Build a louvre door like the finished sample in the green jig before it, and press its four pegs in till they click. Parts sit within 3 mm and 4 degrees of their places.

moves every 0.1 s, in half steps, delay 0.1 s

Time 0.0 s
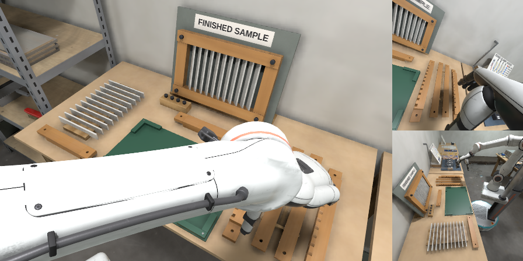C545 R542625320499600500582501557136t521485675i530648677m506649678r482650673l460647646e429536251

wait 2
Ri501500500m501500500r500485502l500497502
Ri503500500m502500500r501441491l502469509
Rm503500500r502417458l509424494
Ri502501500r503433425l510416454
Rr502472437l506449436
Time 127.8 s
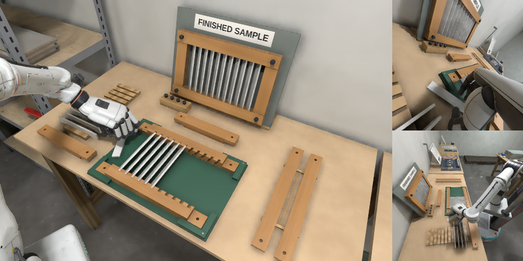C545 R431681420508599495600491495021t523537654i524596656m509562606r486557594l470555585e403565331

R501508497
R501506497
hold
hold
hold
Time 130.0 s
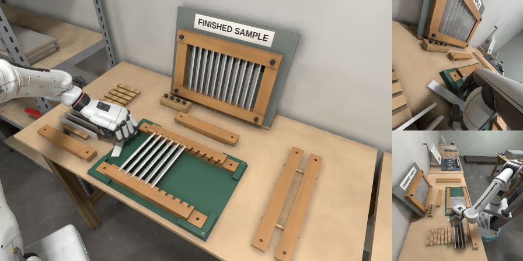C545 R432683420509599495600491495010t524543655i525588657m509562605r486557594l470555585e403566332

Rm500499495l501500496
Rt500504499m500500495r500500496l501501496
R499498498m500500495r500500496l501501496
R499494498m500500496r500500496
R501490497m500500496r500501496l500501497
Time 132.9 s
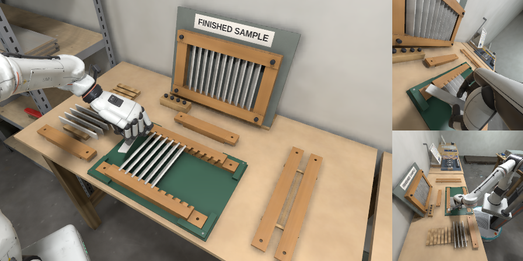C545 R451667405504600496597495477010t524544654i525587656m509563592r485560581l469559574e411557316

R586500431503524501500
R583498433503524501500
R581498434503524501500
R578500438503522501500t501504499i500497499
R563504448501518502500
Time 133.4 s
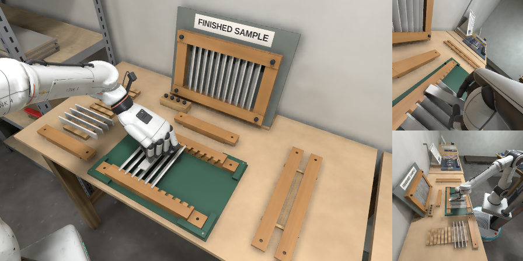C545 R473667387500600500590500456010t524544654i525587656m509563592r485560581l469559574e417555308

R549508459500514500500
R530508476499508498500
R514508488499504498500
hold
R501500497
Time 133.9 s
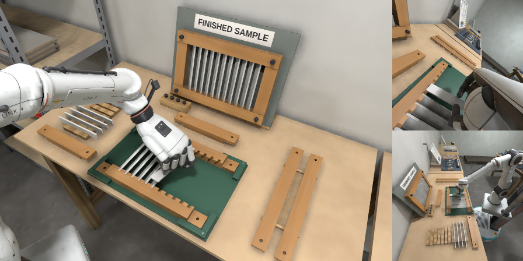C545 R483669380498600500585502448010t525544655i525587657m509563592r485560581l469559574e419555308

hold
hold
hold
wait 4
R499502498
R499506498500498500500
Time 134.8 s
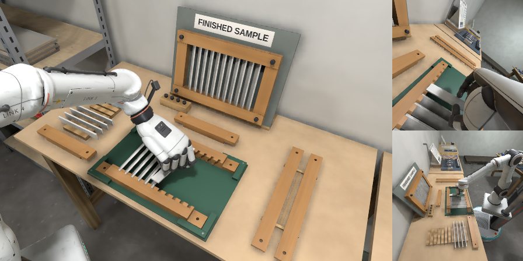C545 R483670380499600500585501448010t525544655i525587657m509563592r485560581l469559574e419555308

R499512498500496500500
R497514499500494500500
R497514499
R499510498502496499500
R501510497
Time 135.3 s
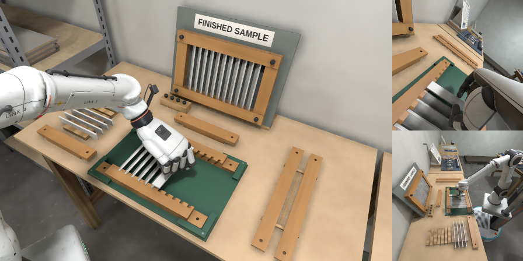C545 R482673380499600500587501451010t525544655i525587657m509563592r485560581l469559574e419556308

R499508498
R499506498
R499504498
hold
R501502497
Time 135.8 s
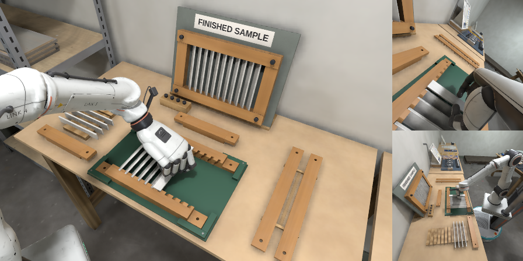C545 R482675380499600500587501451010t525544655i525587656m509563592r485560581l469559574e419556309

hold
hold
Rt500503499
Rt500501500i500499500
Rt500499500i500501500
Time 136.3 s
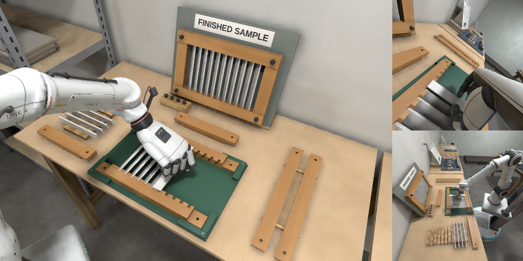C545 R483675380499600500587501451010t525544655i525587656m509563592r485560581l469559574e419556309

Ri500502500
Rt500498500i500503500
Rt500497500i500503500
Rt500494500i499506500m500500502r500499502l500499502
Rt499495500i499506500m500499507l501497504
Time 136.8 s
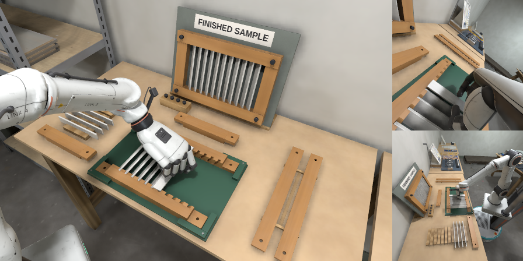C545 R483675380499600500587501451016t525540655i525592656m509563592r485559582l469559575e419556309

Rm500500509r500498509l500499503
Rm500500508l500500502
Rm500500506r500499506l501500502
Rm500499504r500500503l501500503
Rr500500503
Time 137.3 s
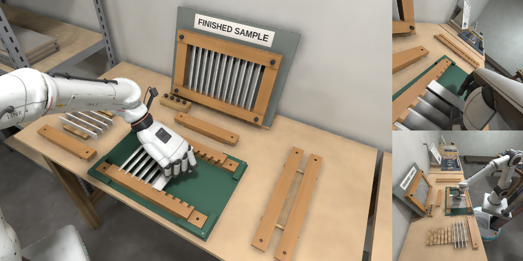C545 R483675380499600500587501451021t524537655i524596656m509562604r486557591l469557580e419556309

Rm500500501l500500502
Rl500500502
Rl500500502
hold
Rl501499501
R499496498l501499501
R499490498
R499480498l501499501
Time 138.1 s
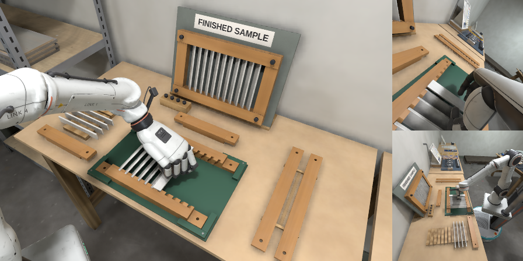C545 R482674380499600500587501451021t524537655i524596656m509562605r486557594l470556584e419556309

R501470497498500501500
R501458497
R501452497
R499460498
R499474498
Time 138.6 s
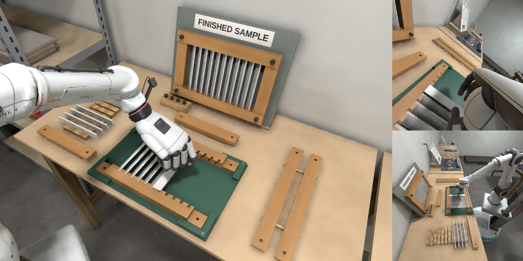C545 R482664380499600500587501451021t524537655i524596656m509562605r486557594l470555584e417554305

R499486498
hold
hold
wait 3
Rt500497505i499506508m499500506
Rt500483517i501522519m498504529
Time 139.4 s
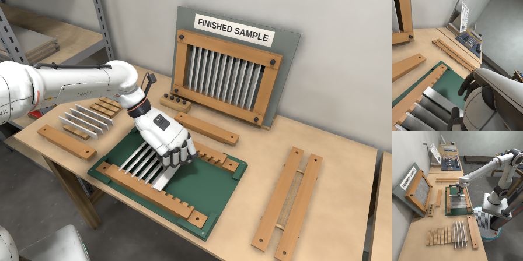C545 R482663380499600499587501451023t524536656i524598659m509562607r486557594l470555584e417554304

Rt501465521i506540520m498533559
Rt501458513i508540510m499567560
Rt498468503i506525501m502578537
Ri505509498m502544512
Rt497494498i503503499m502523500
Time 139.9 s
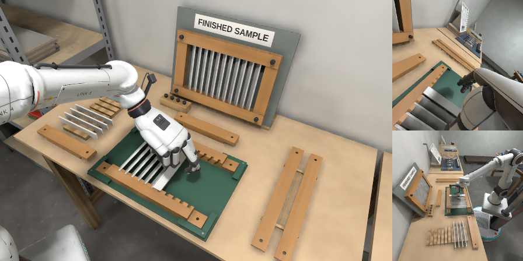C545 R482663380499600499587501451135t522486676i532646678m509640679r486557594l470555584e417554304

Rt499498499i502503499
hold
Rt500507502i501500500m500498500
Rt500513502i500494500m500491500
R501498497503500501500t500516501i500490500m500487500
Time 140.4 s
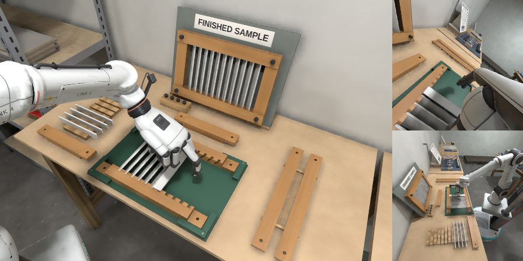C545 R482663380499600499587501451130t522492677i534643679m509644678r486557594l470555584e417554304

R503498496505500504500t500511500i500491499m500488500
R504498495505502509500t500510499i500491499m500488500
R504498495505502511500t500512500i500489500m500488500
R505500497507500510500t500513500i500488500m500488500
R504498495507500510500t500512500i500488500m500488500
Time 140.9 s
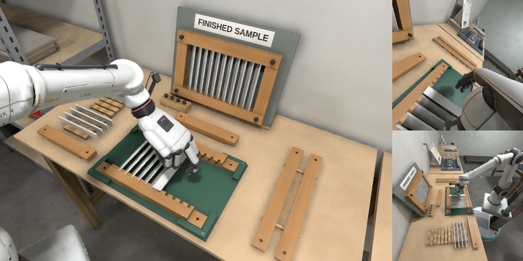C545 R483663380492600504587509451090t522512677i534624678m509623678r486557594l470555584e418554302

R504498495506500512500t500510500i500488500m500488500
R503498496506500512500t500509500i500488500m500488500
R504500495505500511500t500509500i500488500m500488500
R504500495507500510500t500509500i500488500m500488500
R504498495508502512500t500509500i500488500m500488500
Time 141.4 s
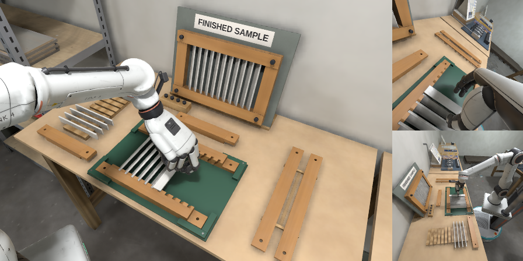C545 R483663380481598510585522452055t522528677i534604678m509603678r486557594l470555584e418554300

R504498495506502512500t500509500i500488500m500488500
R505498497505500511500t500510500i500489500m500490500
R505500497507500510500t500510500i500495500m500495500
R504498495507500510500t500501500
R503498496507500510500t500508498i499494499m500494499r500500497l500501498
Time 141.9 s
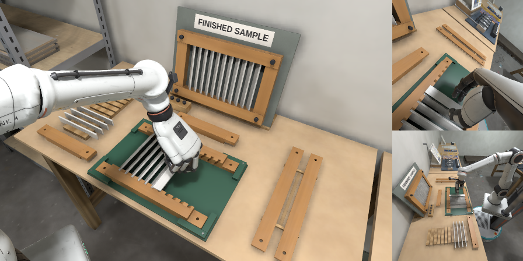C545 R484663380471594516582533453028t522541677i534591678m509590678r486557594l470555584e420554300

R503498496508500512500t500503500i500498500m500499500r501500500l500500501
R504500495506500512500t500506499i500498499m500498499r500500499l500500499
R504500495505500511500t499499501i501502501m500502501r500500501l500500501
R503500496507502510500i500501500
R503500496507502510500r500500501
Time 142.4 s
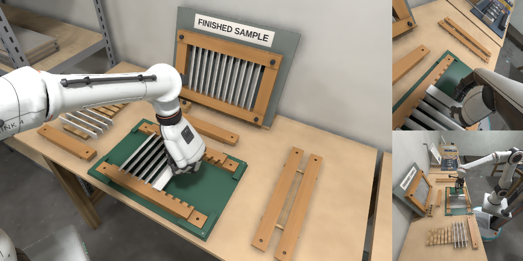C545 R484663380461589522577545455023t521544677i534589678m509589678r486557593l469556584e421554299

R504500495506500512500
R504500495506500512500
R505500497507500510500
R504500498507500510500
R503500496507500510500
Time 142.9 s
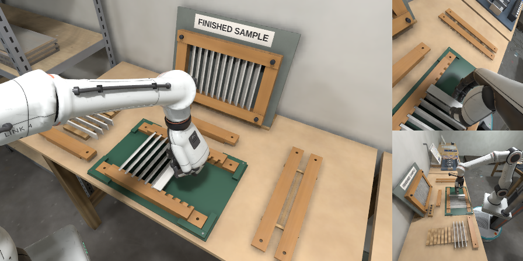C545 R485663380452583527572555458024t521544677i533589678m509589678r486557594l469556584e424554300

R504500495506500512500
R503500496505500511500
R503500496506502508500
R501498497505502506500
R501498497503500505500
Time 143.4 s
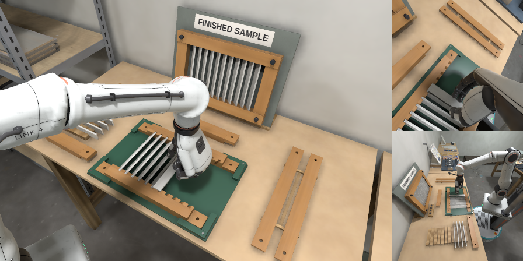C545 R486663379445577532566564461024t521544677i533589678m509589678r486557594l469556584e426555300

hold
hold
hold
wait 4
R501506497
R501514497
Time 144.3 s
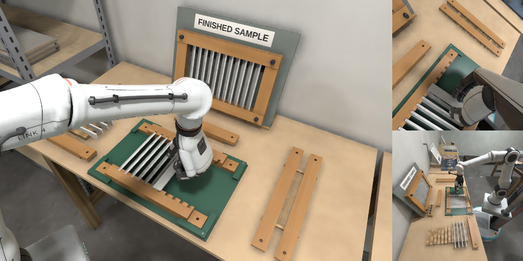C545 R486664379444576532566565461024t521544677i533589678m509589678r486557594l469556584e427555301

R501520497
R503522496
R501518497
R499510498
R494502501
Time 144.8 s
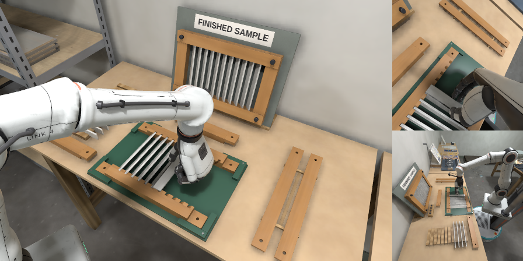C545 R486669379444576532566565461024t521544677i533589678m509589678r486557594l469556584e428556302

R490498503
hold
R499500498
R501504497
R503510496
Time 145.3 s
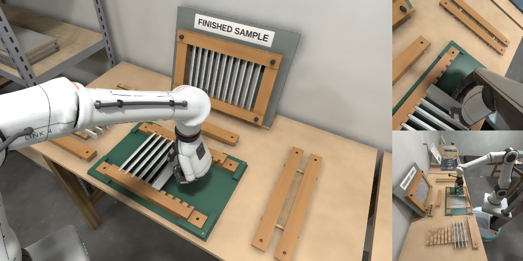C545 R485669380444576532566565461024t521544677i533589678m509589678r486557594l469556584e428555302

R501514497
R499514498
R496508500
R494504501
R490500503
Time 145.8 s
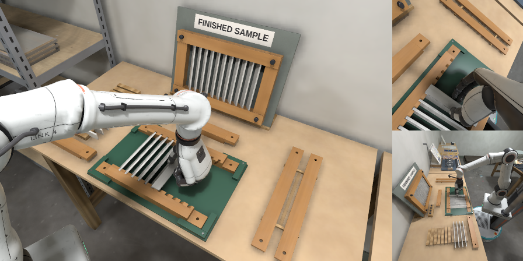C545 R485672380444576532566565461024t521544677i533589678m509589678r486557594l469556584e429556303

R487498505
R488498506
R489498505
R492498502
R496496500
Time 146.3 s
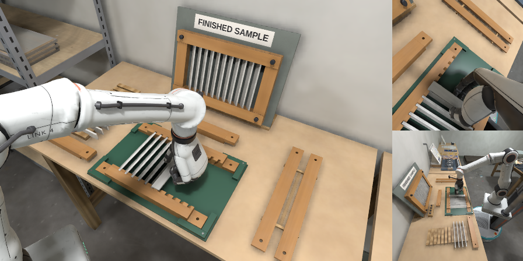C545 R482672382444576532566565461024t521544677i533589678m509589678r486557594l469556584e428556303

R497492499
R499486498
R499484498
R501486497
R501490497
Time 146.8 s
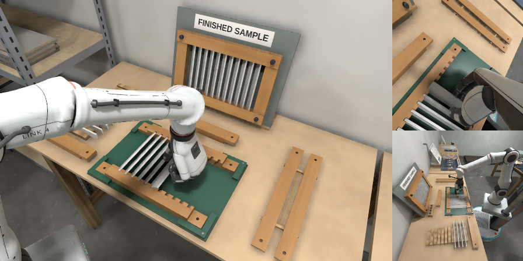C545 R482669382444576532566565461024t521544677i533589678m509589678r486557594l469556584e427555302

R501492497
R499494498
hold
hold
hold
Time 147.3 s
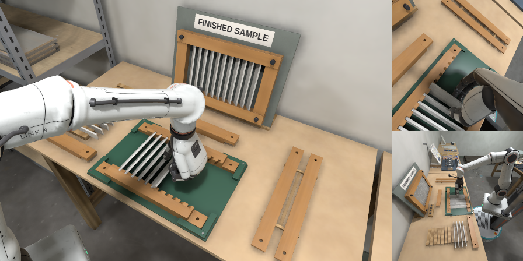C545 R482668382444576532566565461024t521544677i533589678m509589678r486557594l469556584e427555302

Rt500506500i500496501m500494500
hold
Rt500506500i500495500m500494500
Rt500505500i500493500m500494500
Rt500505500i500493500m500494500
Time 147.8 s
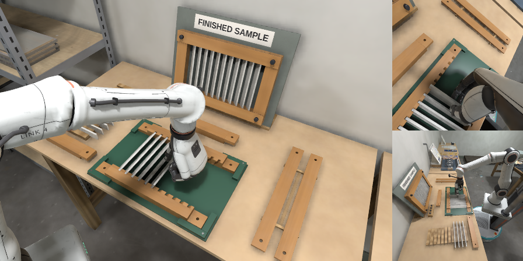C545 R482668382444576532566565461010t521551677i533583679m509581679r486557594l469556584e427555302

Rt500505500i500493500m500494500
Rt500501499i500497499m500498499
Rt501512495i499494497m499494496r500501498l501500498
Rt503523491i498489495m499489494r500500496l501501496
Rt503529488i497487494m499487493r500500496
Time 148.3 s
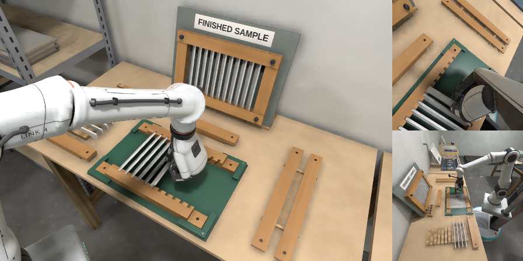C545 R482668382444576532566565461001t521555676i534577678m509577678r486557591l470556582e427555302

Rt503528489r500500496l501501496
R501496497i497487495r500500496l501501497
R501490497t503527490r500501496l501501497
R501484497r500501496l500501497
R504482495
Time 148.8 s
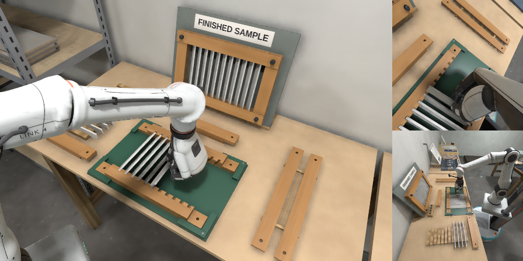C545 R482667381444576532566565461000t521556676i534577678m509577678r486558585l470558577e426555301

R513480491499500498500m499487493r499501496l500501497
R521484485496498497500
R528490481494496496500r499501497l500501497
R528500481493498495500
R523506484495498496500r500502498
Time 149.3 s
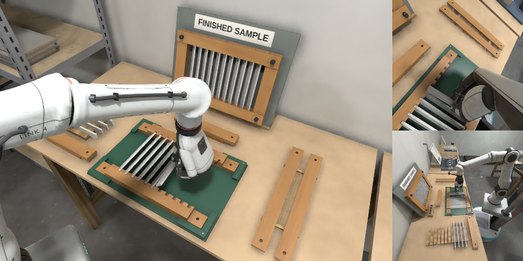C545 R488664378446579528568561460000t521556676i534577678m510577678r486559580l469560573e427555301

R514510488496498497500
R508510494
R501506497
R498502496
hold
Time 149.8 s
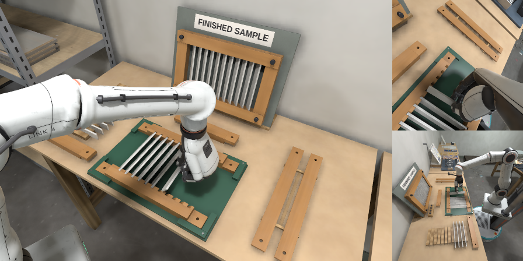C545 R490666376446580527569560459000t521556676i534577678m510577678r486560579l469560572e429556302

hold
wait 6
R499500498501502497500
hold
R497502499501504497500
R497502499501504497500
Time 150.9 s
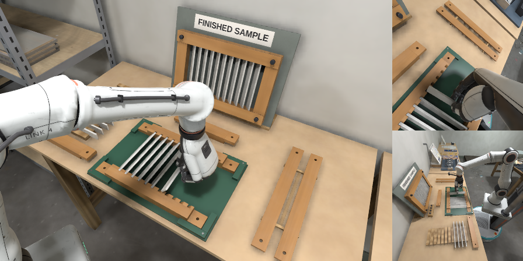C545 R490667376448581528569559459000t521556676i534577678m510577678r486560579l469560572e428555302

R495502498502504499500
R495502498502504499500
R496506500
R496506502500502500500
R497506504
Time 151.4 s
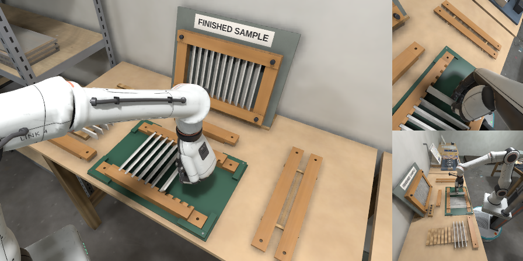C545 R489668377450581530569559457000t521556676i534577678m510577678r486560579l469560572e427555301

R499504503
R497504504
R496504502
R496506500502500499500
R493506499504500498500
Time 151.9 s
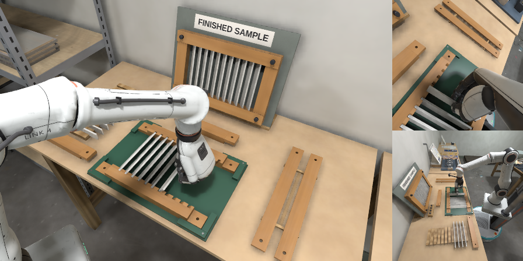C545 R488670378450581530568559457000t521556676i534577678m510577678r486560579l469560572e428555302

R491508500503502496500
R489512501503504496500
R487514502
R487514502
R490512503
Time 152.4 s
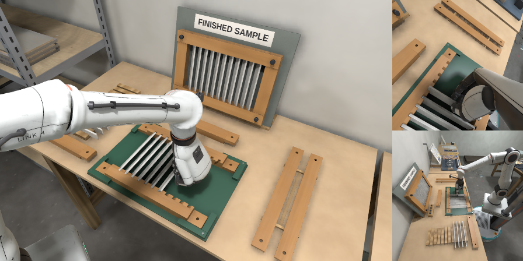C545 R486673379452581533569558457000t521556676i534577678m510577678r486560579l469560572e426555301

R493508504
hold
hold
hold
R499500498t501513495i498493497m499493497
Rt499500500i500499500m500499500
